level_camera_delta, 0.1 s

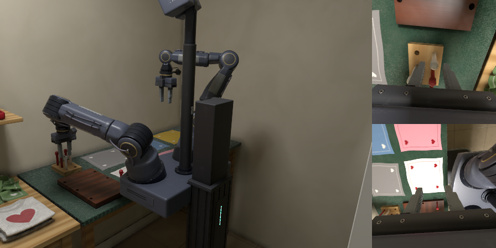R -97 277 1444, 0 100 0, 78 0 -63, 45. L -609 565 1357, 0 100 0, -63 0 -78, 36. Base. Camera 680, 1 27 96, 100 -4 0

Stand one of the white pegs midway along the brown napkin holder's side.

R500500500 L500518500500500500500 B500500500
